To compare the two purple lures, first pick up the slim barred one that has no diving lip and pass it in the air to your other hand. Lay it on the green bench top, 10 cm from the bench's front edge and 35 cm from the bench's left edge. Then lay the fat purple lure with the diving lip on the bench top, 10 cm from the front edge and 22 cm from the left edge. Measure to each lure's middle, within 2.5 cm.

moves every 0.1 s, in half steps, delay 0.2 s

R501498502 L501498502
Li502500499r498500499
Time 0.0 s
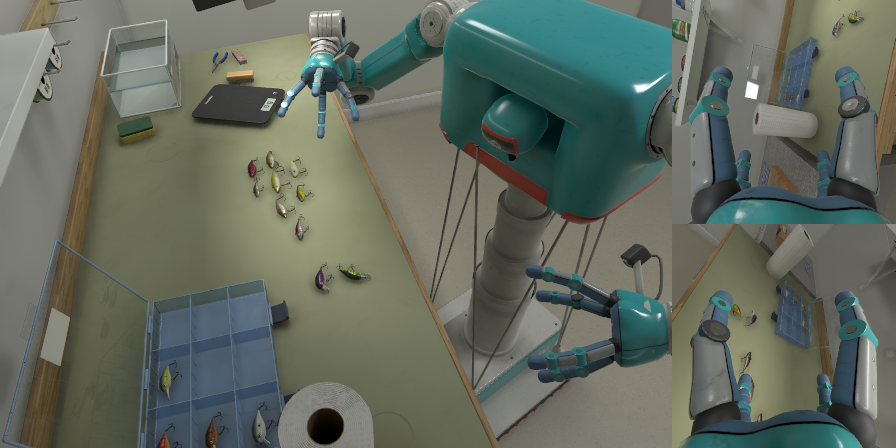C545 R482638460490540409401494508126t500427623i572500623m500572623r428500623e502673551 L555635333408531526536537586126t500573623i573500623m500427623r427500623e670641338

Li508500496r492500496
Li514500492r486500492
Li520500488r480500488
Li515500491r485500491
Li511500492r489500492
hold
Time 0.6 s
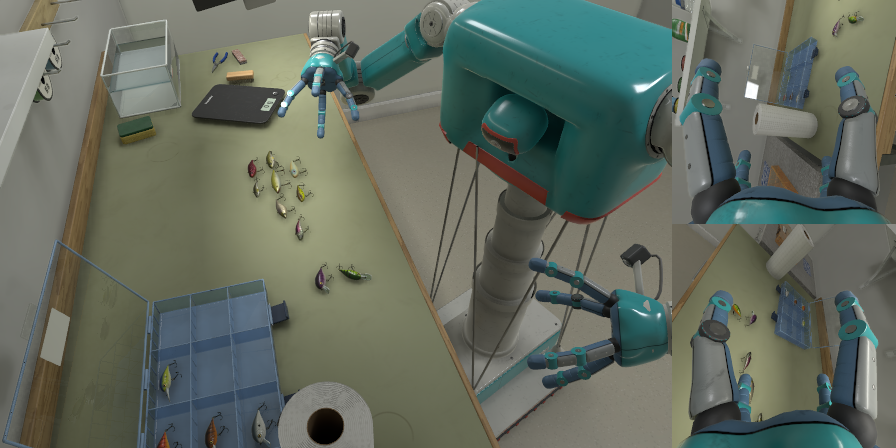C545 R482638460490540409401494508126t500427623i572500623m500572623r428500623e502673551 L555635333408531526536537586126t500573623i589500615m500427623r411500615e670641338

hold
hold
Ri502500499r498500499
Ri509500496r491500496
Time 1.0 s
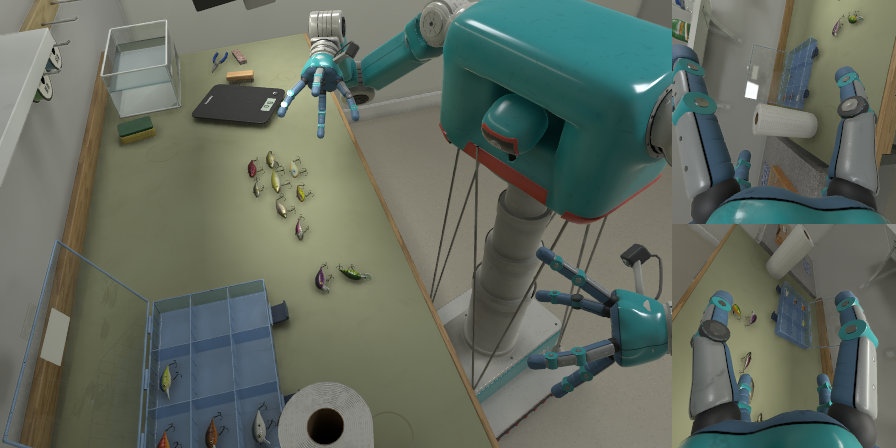C545 R482638460490540409401494508126t500427623i572500623m500572623r428500623e502673551 L555635333408531526536537586126t500573623i596500609m500427623r404500609e670641338

Ri512500494r488500494
Ri520500488r480500488
hold
Ri512500491r488500491
hold
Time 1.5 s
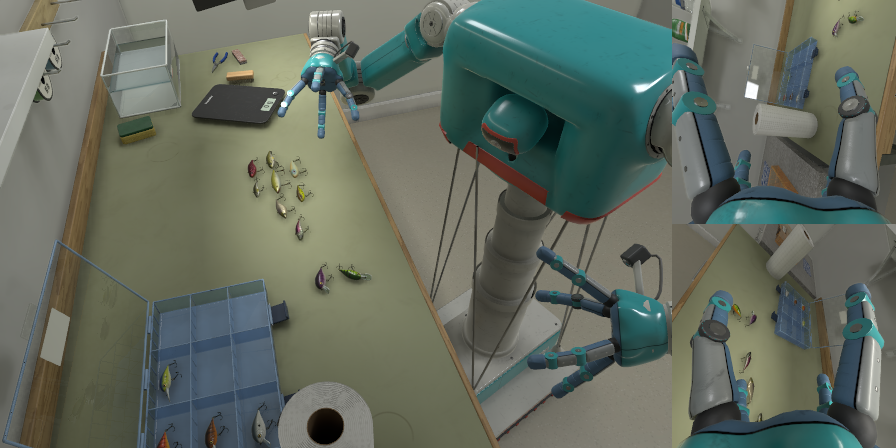C545 R482638460490540409401494508126t500427623i588500615m500572623r412500615e502673551 L555635333408531526536537586126t500573623i596500609m500427623r404500609e670641338

hold
R502500499t500501500m500499500 Lt500499500m500501500
R505516496508500503500t500509500m500491500 Lt500491500m500509500
R508532494518500505500t500512500m500488500 Lt500488500m500512500
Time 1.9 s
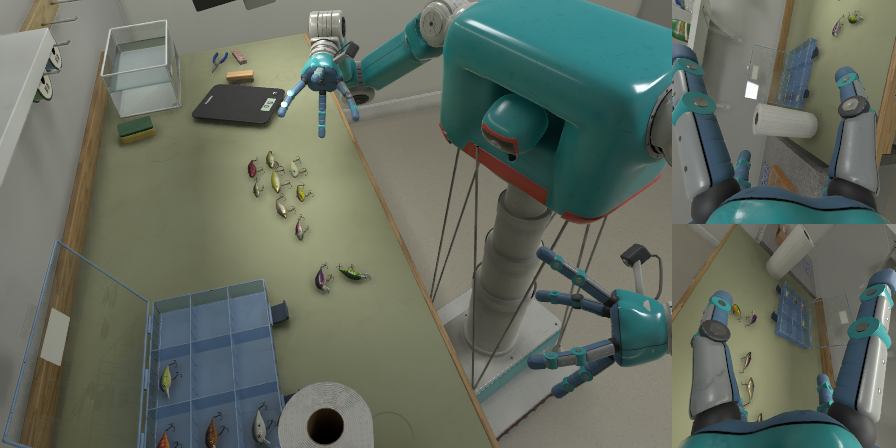C545 R482638460490540409401494508126t500428623i595500610m500572623r405500610e502673551 L555635333408531526536537586126t500572623i596500609m500427623r404500609e670641338

R510546493524502509500t500511500m500489500 Lt500489500m500511500
R509554491529502511500t500508499m500490499 Lt500492500m500511500
R510556489531502510500t500506500m500489500 Lt500494500m500511500
R508556488531502510500t500505500m500489500 Lt500495500m500511500
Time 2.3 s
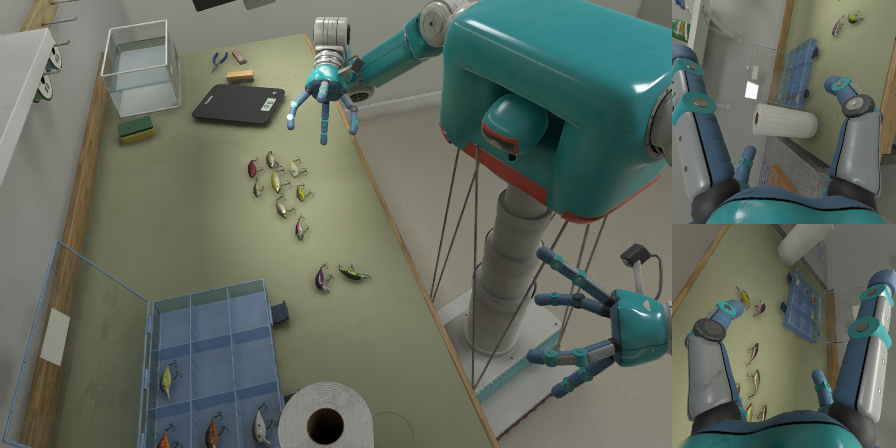C545 R484649459487555417401487507105t500441623i595500610m500559624r405500610e501671552 L555635333408531526536537586105t500559624i596500609m500441623r404500609e670641338

R505554487533502509500t500506500m500488500 Lt500495500m500511500
R505550487534500511500t500507500m500489500 Lt500494500m500511500
R503548488532500512500t500508500m500489500 Lt500493500m500511500
R501546488532502512500t500508500m500488500 Lt500492500m500512500
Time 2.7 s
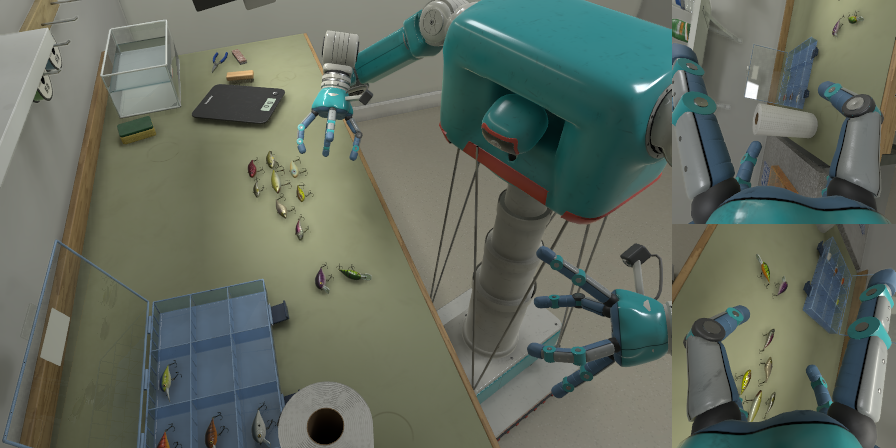C545 R485662456481572433403478503084t500448623i595500610m500546623r405500610e496667549 L555635333408531526536537586086t500553624i596500609m500454624r404500609e670641338

R499542487533502509500t500508500m500488500 Lt500492500m500512500
R498538486531502510500t500507500m500488500 Lt500492500m500512500
R497532488529502511500t500511500m500487500 Lt500491500m500512500
R497526488527502510500t500512500m500494500e477482460 Lt500488500m500506500
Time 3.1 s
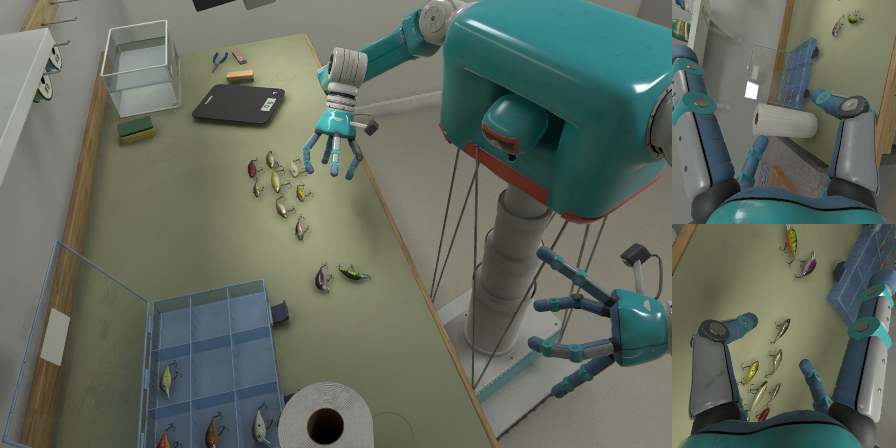C545 R485672454474584453405469498062t500457623i595500610m500533624r405500610e490664540 L555635333408531526536537586063t500543624i596500609m500467624r404500609e670641338

R498520490522500505500t500512500m500494500e479478468 Lt500487500m500505500
R497514493517500503500t500512500e483480477 Lt500488499
R498506496508500503500t500506498i501500499m500488496r499500499e490488489 Lt500494498i499500501m500512496r501500501
R500500500t500503500m500499500 Lt500496500i501500499m500501500r499500499
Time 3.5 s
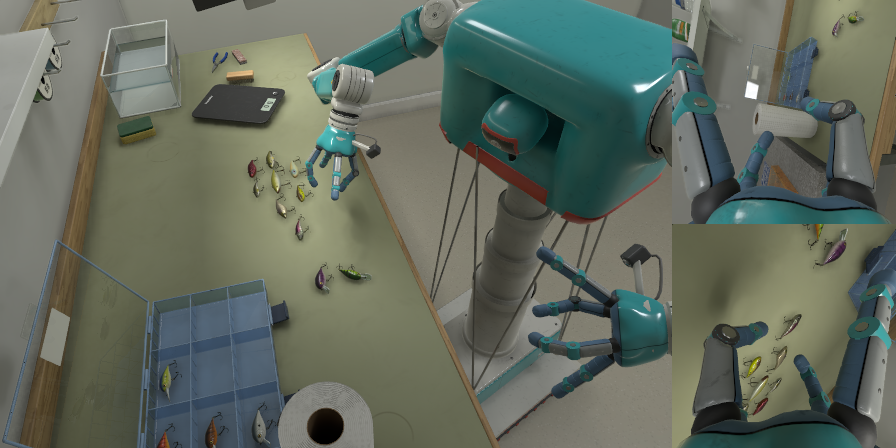C545 R483678452469590468406465493040t500471623i595500610m500525624r405500610e485660533 L555635333408531526536537586041t500529624i596500609m500474624r404500609e670641338

R501498502500500500500t500505498m500493497 Lm500499500
Rt500512496i499500501m500487494r501500501
Rt500501500i502500498m500501500r498500498 Lt500499500
Rt500498502m500507503
